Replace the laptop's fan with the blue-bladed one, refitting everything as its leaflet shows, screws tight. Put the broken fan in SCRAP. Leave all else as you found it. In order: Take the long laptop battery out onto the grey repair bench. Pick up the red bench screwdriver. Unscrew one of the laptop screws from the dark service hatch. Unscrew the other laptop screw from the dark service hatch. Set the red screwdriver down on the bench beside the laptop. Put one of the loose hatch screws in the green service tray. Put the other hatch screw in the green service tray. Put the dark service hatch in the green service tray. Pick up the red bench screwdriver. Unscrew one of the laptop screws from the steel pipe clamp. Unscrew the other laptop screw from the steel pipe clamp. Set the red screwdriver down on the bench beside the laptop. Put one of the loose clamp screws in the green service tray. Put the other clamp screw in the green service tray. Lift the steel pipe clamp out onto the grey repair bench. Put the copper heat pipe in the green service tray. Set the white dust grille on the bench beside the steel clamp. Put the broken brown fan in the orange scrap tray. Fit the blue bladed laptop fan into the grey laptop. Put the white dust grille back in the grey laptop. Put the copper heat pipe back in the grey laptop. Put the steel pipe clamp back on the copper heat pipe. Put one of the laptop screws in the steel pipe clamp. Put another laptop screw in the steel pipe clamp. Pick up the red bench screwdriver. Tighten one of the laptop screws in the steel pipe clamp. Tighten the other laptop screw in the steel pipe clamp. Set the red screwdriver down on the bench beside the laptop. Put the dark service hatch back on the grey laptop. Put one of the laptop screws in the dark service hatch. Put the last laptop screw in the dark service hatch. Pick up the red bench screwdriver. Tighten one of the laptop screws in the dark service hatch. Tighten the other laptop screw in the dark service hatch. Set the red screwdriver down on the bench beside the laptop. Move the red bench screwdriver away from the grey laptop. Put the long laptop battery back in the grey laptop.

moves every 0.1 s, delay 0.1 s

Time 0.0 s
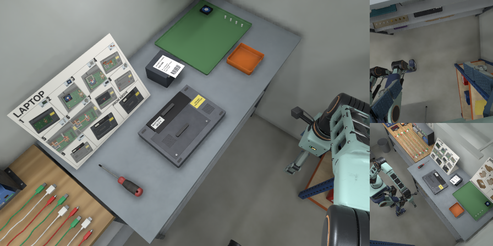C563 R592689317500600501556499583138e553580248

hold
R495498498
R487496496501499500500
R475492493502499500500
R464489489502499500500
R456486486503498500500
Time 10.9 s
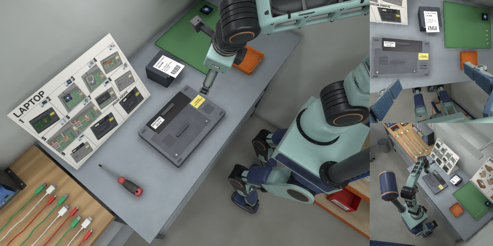C563 R521641365495593537538468587138e611563341

R483525503496484496460
R478532504495479495460
R474538505494476495460
R472540505493474495460
R472540505493474495460
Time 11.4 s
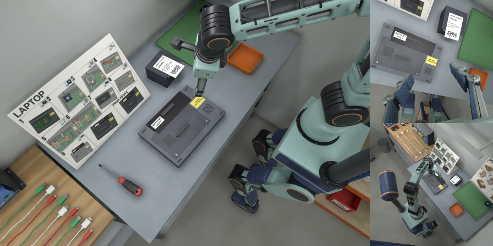C563 R510658367492596526503474596082e601564343

R472540505493474495462
R472541505493474495500
R471541505493473495500
R472541505493472495500
R473540505493472494500
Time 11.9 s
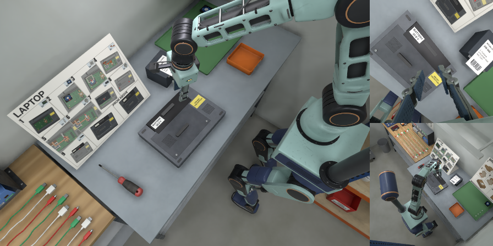C563 R494680370494599510454488588036e579571350

R475539505494474495500
R479534504495478496500
R486527502497487498500
R492519501499496500500
R497509500
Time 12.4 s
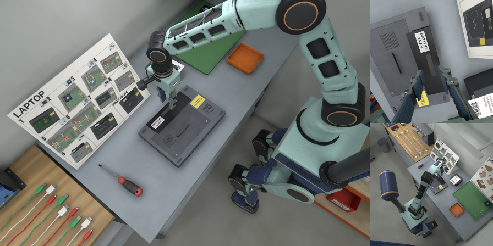C563 R484698372501600500424501565036e560585361

hold
hold
hold
hold
R500501500
R500503500
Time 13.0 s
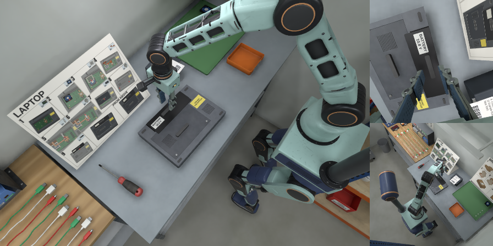C563 R483699372500600500424500566036e559586361

R500504499
R500505499500499500500
R500505499
R500504499
R500504499
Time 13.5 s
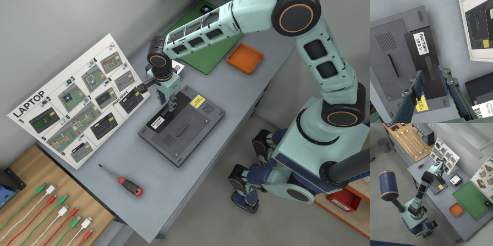C563 R483701372500600500424500565036e558587361

R500505499
R500505499
R500505499
R500505500
R500505500
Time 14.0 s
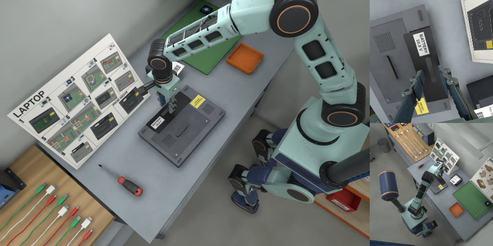C563 R483704371500600500424500565036e557588361

R500505500
R500505500
R500505500
R500505500
R500505500
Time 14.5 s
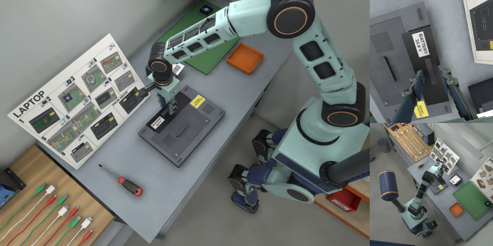C563 R483707372500600500424500565036e556589362

R500505500
R500505500
R500505500
R500506500
R500500500
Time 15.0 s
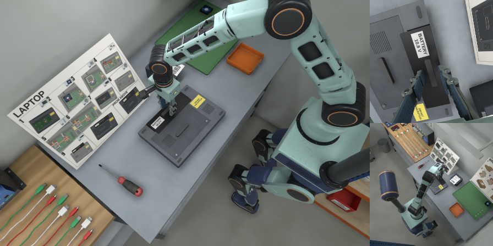C563 R483709372500600500424500565036e555590362

hold
hold
hold
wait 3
R500499500500500500464
hold
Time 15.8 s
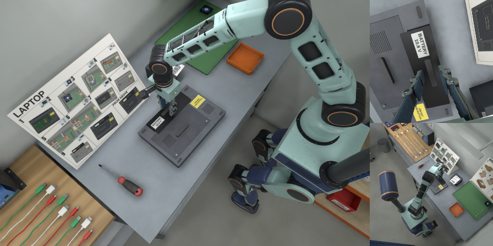C563 R483709372500600500424500565036e555590362

hold
hold
hold
hold
hold
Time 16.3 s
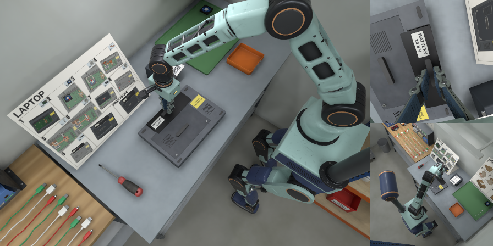C563 R483709372500600500424500565014e555590362

hold
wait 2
R500498500
R500496500
R500494500
R500492500
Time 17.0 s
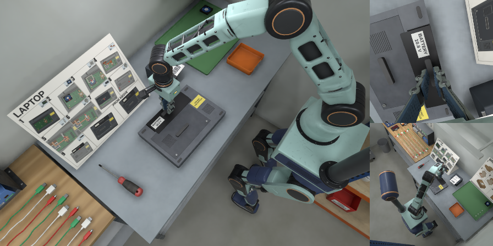C563 R483709372500600500424500565013e556590362

R500491500
R500490500
R500489500
R500487500
R500481500
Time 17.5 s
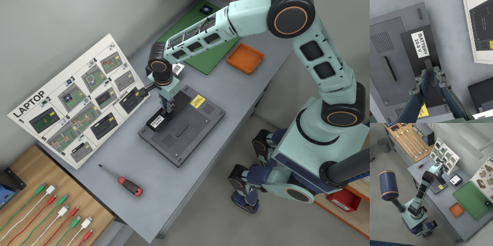C563 R483706372500600500424500565013e556589362

R502474502
R514474512
R527480524
R537488533
R540495535500499500500
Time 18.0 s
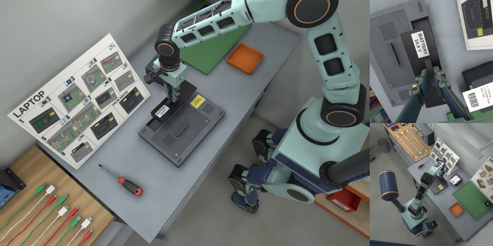C563 R491694379499600500424499565013e564582362

R540498535
R541499537
R541499537
R540499536500500499500
R541499536
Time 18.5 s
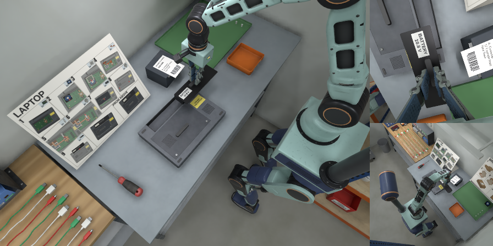C563 R513694398499600500423499564013e579575367

R541499537500499499500
R541499537
R540499536
R540499536
R541499537
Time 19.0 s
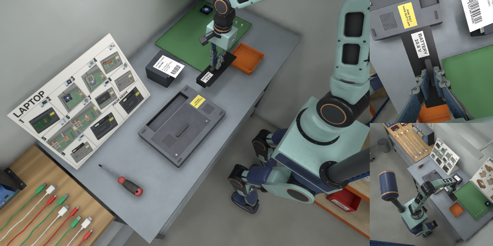C563 R535694418500600500423500563013e589572372

R541499537
R541499536500500500500
R540499536500499500500
R540499536
R541499537
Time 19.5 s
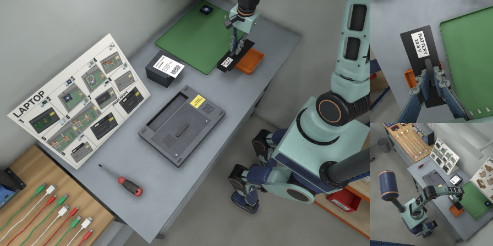C563 R557694438499600500422500563013e597573378

R540499536
R541499537
R541499536
R541499537
R540500536500499500500
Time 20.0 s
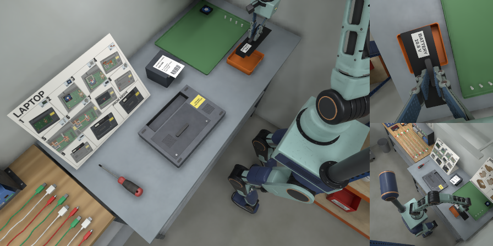C563 R580694458500600500422500562013e603576387

R540502537
R538507534
R530518527
R520528518
R509528509
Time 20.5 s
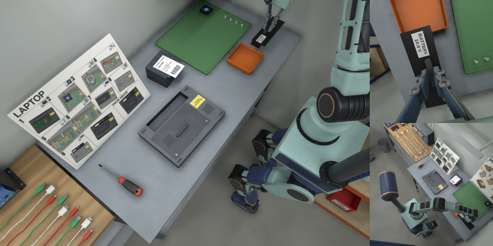C563 R599700475499600499421500562013e610584400

R503521502e495508508
R499510499e495503502
R499502499
hold
hold
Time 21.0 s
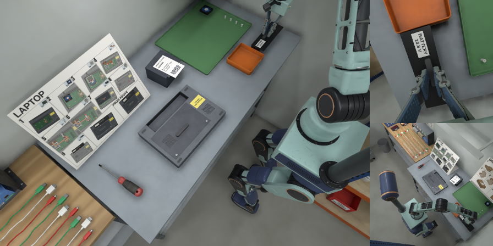C563 R600707477500600500421500562013e610588404

hold
R500500500
R500501500
R500502500
R500502500
R500503500
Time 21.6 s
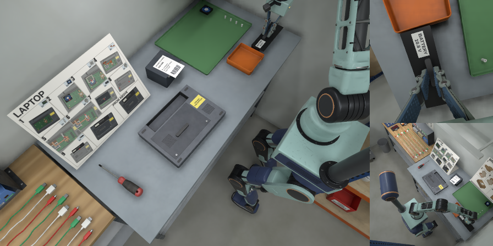C563 R600708477500600500421500562013e610589405

R500503500
R500503499
R500503499
R500504500
R500504500
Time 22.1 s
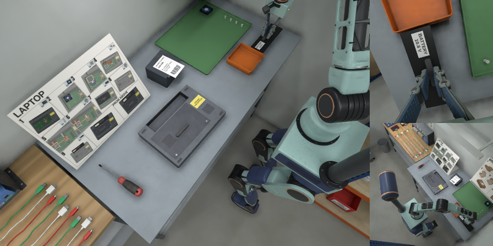C563 R600711477500600500421500562013e610590405

R500499500
hold
hold
hold
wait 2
R500500500500500500523
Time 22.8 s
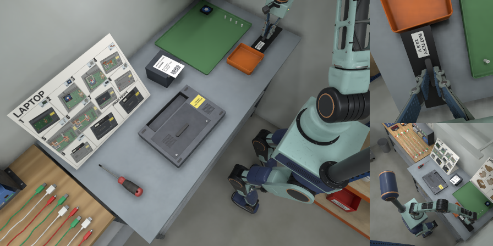C563 R600711477500600500421500562013e610590406

hold
hold
hold
R500499499
R499491499
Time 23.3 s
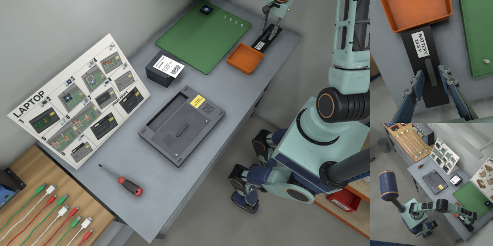C563 R600711477500600500421500562036e610590406

R498481498500500500513
R489478486500503500500
R477482470500507500500
R468490460500509499500
R465496457500510499500
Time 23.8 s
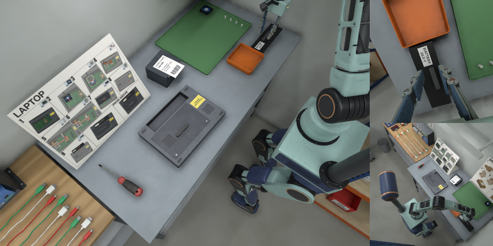C563 R594702468500600501426499567040e608583398

R465499456500510500500
R466500456499510500500
R465500456499510500500
R465500457499510500500
R465500456499510501500
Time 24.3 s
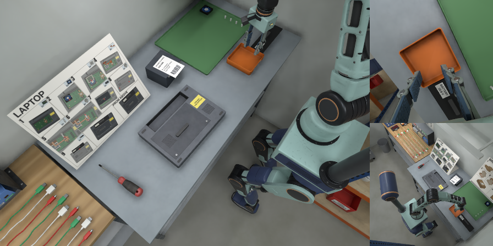C563 R574702444500600501440500580050e600575384

R465500457499510501500
R466500457500509500500
R465500457500509500500
R465500456499510500500
R465500457499510500500
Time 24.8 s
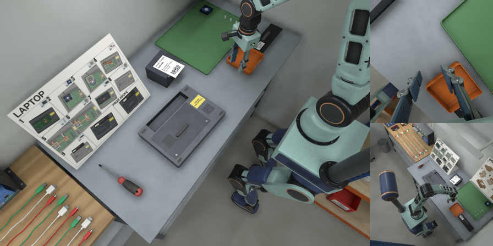C563 R555702420500600501456499590050e595571371

R466500457499510500500
R466500457500510501500
R465500456500511501500
R465500456499510500500
R465500456499510500500
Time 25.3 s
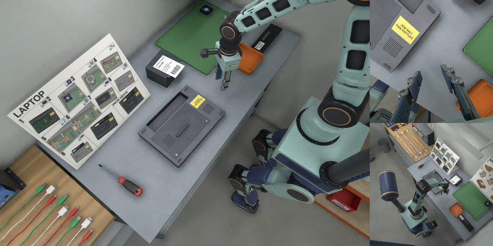C563 R536702397500600501474499597049e589570362

R464500456499510501500
R464500457500510501500
R465501457500510500500
R465500457500510500500
R465500456499510501500
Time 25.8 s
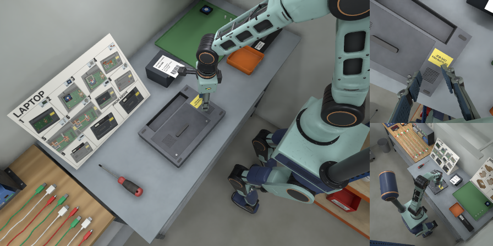C563 R517702373501600501493499600050e580572356

R465500456499510501500e480509482
R466500457500510501500
R465500456500510501500
R465500457500510501500
R464500457499510500500
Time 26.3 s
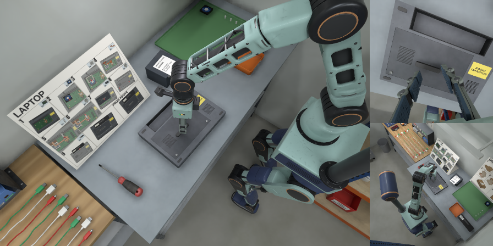C563 R497702349500600501512499599049e568577346

R465500457499510500500
R465501457500510501500
R465501456500510501500
R465500456500510501500
R465500456500510501500
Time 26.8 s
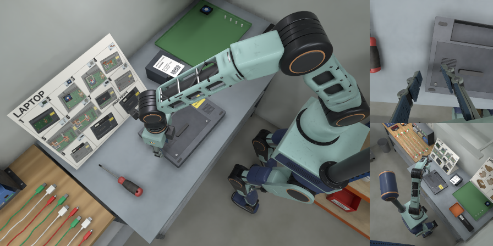C563 R478702325501600500531499595050e555588335

R465500457500510501500
R465501457499510501500
R465502458499510501500
R467502460500510501500
R475505470500507501500
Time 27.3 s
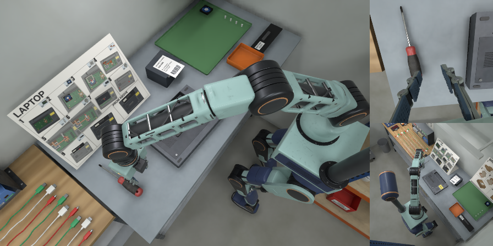C563 R459702302501600500549499587050e542606322

R485509482
R493507493
hold
hold
hold
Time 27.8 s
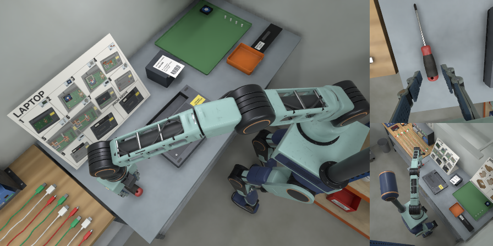C563 R454705294501600500552499585050e537619317

R500508500500502501500
R500516499500504501500
R501522498500503500500
R500523499
R500519500
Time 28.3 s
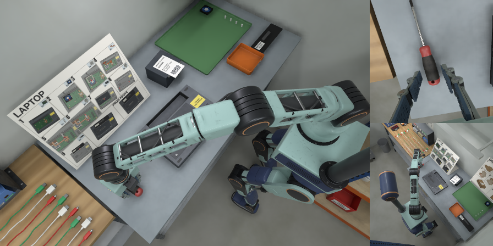C563 R454712294500600500556500583050e536620317

R500515500
R500507500
hold
hold
R500500500500500500460
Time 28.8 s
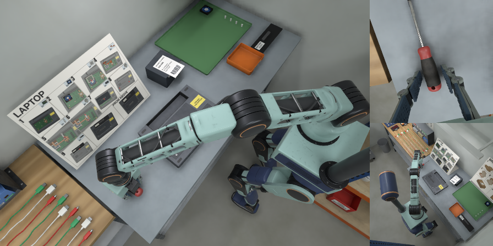C563 R454717294500600500555500583050e535623316

R500500500500500500460
R500500500500500500460
R500500500500500500463
hold
hold
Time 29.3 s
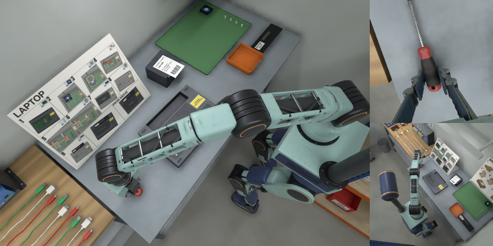C563 R454717294500600500555500583032e535623316

hold
hold
R500490500
R502479500
R514471501500501500500
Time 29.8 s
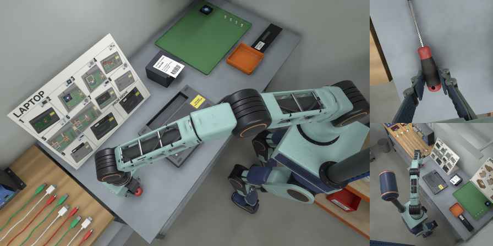C563 R454715294500600500555500583032e536623316

R529473503500502500500
R542482504500502500500
R551493505500502500500
R554499505500503499500
R553503506501503499500
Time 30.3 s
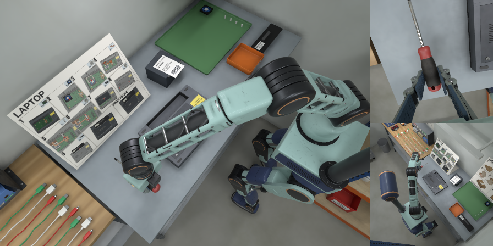C563 R473705296499600500558501581032e548599318

R544512505501502499500
R534521503
R519524502500501498500
R506519500500501499500
R500511500
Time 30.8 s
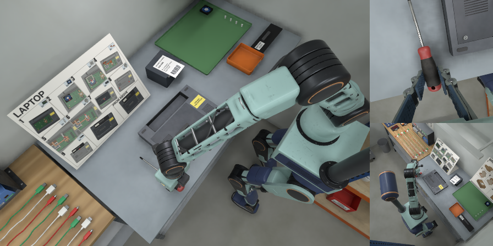C563 R491714298500600500561500579032e558589319

hold
R500500500
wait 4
R500501500
R500503500
R500504500
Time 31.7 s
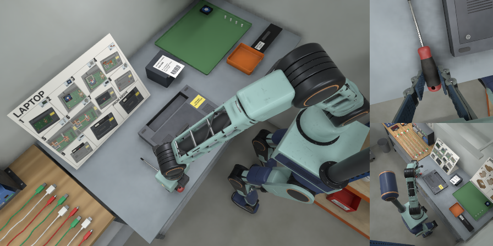C563 R491716298500600500561500579032e556590318

R500504500
R500504500
R500500500
hold
hold
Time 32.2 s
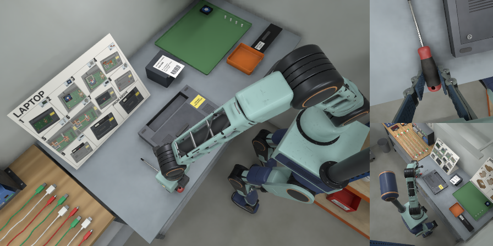C563 R491717298500600500561500579032e556591318

hold
hold
hold
R500500500500500500516
hold
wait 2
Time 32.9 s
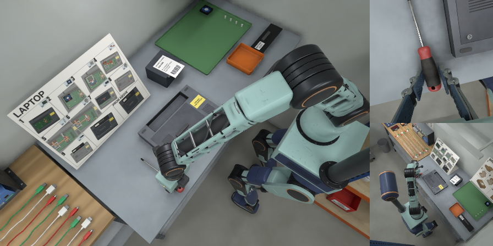C563 R491717298500600500561500579043e556591318

R500499500500500500504
R500490500500497500500
R500478500500493500500
R500463500500487500500
R500452500500480500500
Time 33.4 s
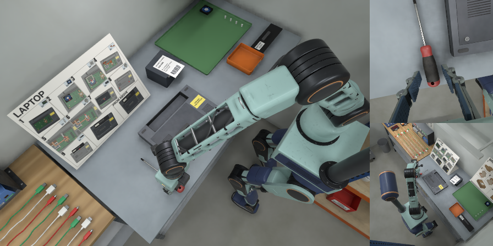C563 R491711298500600500555500583052e557589319

R500452501502470498500
R499458503505460496500
R498471504506455493500
R499483504507454491500
R499492505507453489500
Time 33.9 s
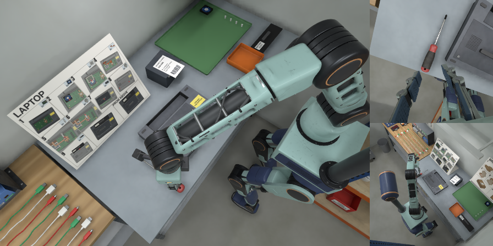C563 R491689299504600508491493599052e563583324

R499496505506453488500
R499499505506453486500
R498500506507454484500
R498501506507456483500
R498502507508456483500
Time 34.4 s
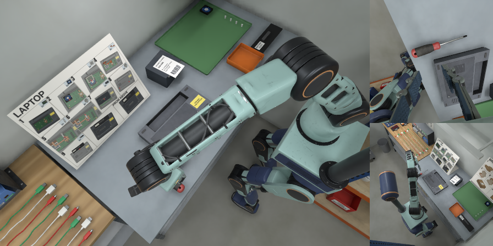C563 R490687302514595528416496555052e554591323

R498502508510456483500
R498502508512457483500
R497502509516457485500
R496503510519457488500
R496504510522458493500
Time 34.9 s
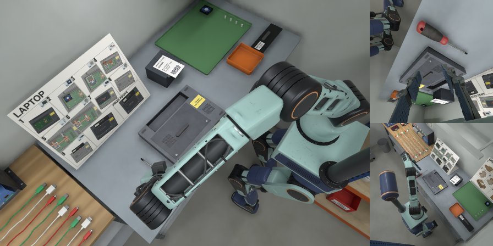C563 R489688306506581559405522479052e550599315

R495505509524459499500
R496509505524461509500
R498516499523464519500
R502525488518471530500
R504532479510478537500
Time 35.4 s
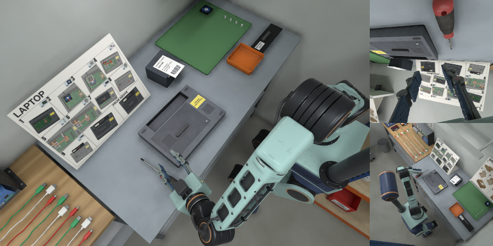C563 R487694309449544574433533434052e559596303

R506532476502484535500
R506526479497491529500
R505516487496496519500
R502509494497498509500
hold
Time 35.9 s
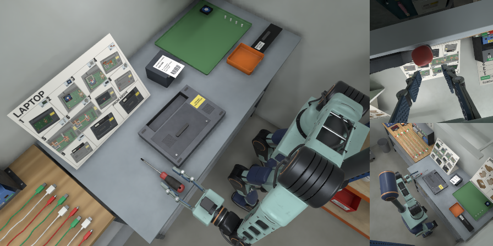C563 R489707299421507562438501421052e561618280

R500501500
hold
hold
R501508501
R501515501
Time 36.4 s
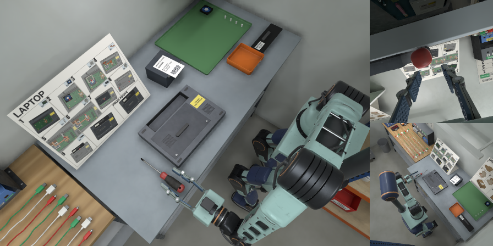C563 R489708299421507561439500421052e561619279

R501519501
R501520500
R501518500
R500514500
R500508500
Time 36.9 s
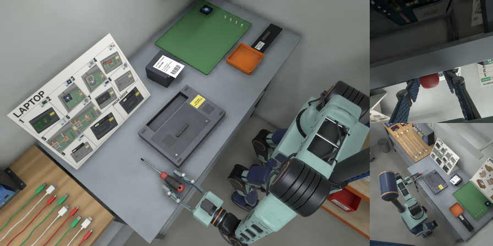C563 R490718299421507561439500421052e559628276

hold
R500500500
R500499500500500500460
R500500500500500500460
R500500500500500500460
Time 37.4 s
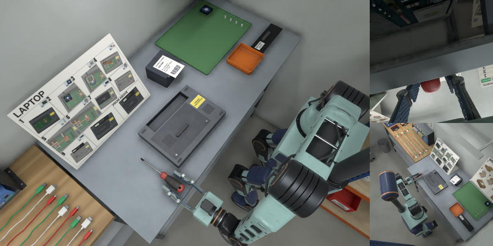C563 R490719299421507561439500421048e559629276

R500500500500500500460
R500500500500500500468
hold
hold
hold
